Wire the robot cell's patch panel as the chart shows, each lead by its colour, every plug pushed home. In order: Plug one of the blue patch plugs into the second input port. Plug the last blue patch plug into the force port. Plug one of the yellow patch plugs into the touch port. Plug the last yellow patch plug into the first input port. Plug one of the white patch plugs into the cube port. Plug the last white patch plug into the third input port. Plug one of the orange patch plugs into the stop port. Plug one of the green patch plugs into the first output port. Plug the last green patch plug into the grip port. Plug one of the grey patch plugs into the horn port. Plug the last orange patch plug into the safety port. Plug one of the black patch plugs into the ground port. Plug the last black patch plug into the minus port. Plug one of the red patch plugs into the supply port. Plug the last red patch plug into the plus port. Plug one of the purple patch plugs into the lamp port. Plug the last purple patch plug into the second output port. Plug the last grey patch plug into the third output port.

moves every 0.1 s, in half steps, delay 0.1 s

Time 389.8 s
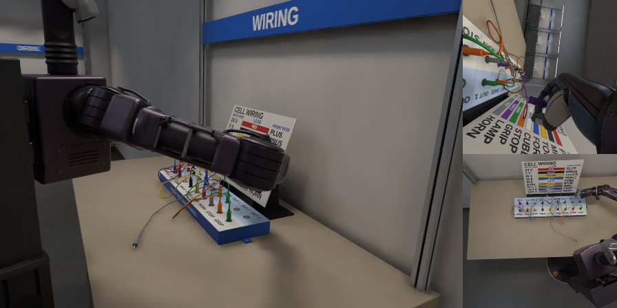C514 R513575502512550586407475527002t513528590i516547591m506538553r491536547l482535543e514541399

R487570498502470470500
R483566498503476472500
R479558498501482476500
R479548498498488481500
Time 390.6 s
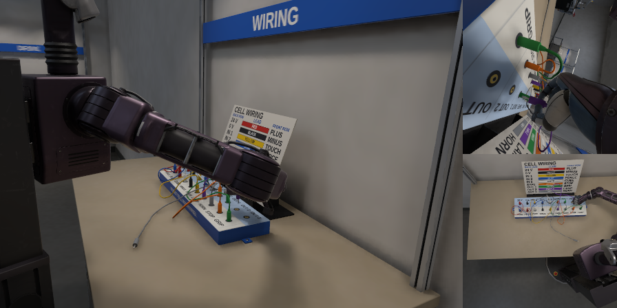C514 R508593502503546588400500503002t514528590i516547591m506538553r491536547l482535543e513547405

hold
hold
R495514502
R491526500
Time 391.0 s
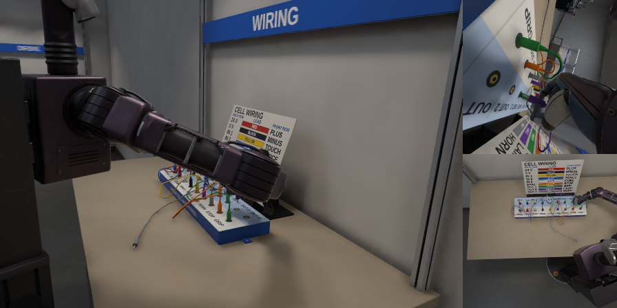C514 R508593502503547588400500503002t515528590i516547591m506538553r491536547l482535543e513547405

R491524500t502519489i504482488
hold
hold
R496500500
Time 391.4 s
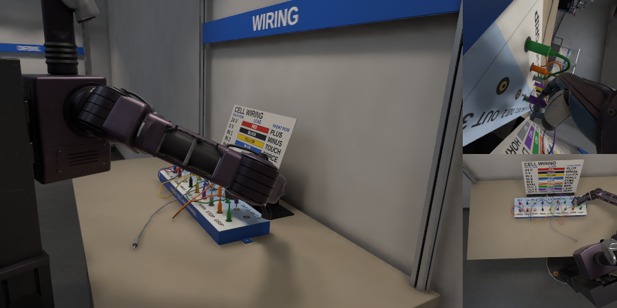C514 R507597502503547588400500503002t515528590i516547591m506538553r491536547l482535543e513549405

hold
R497500501
hold
hold
R500502500
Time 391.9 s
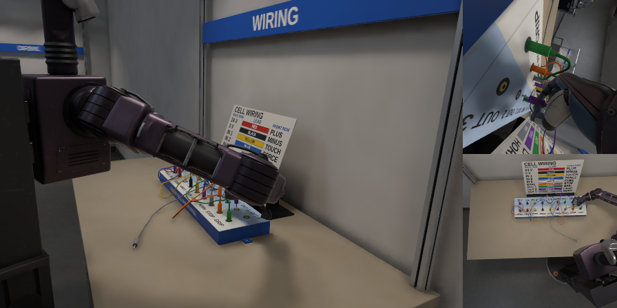C514 R507597502503547588400500503002t515528590i516547591m506538553r491536547l482535543e513549405

R500506500
R500510500
R499510502
R499508502
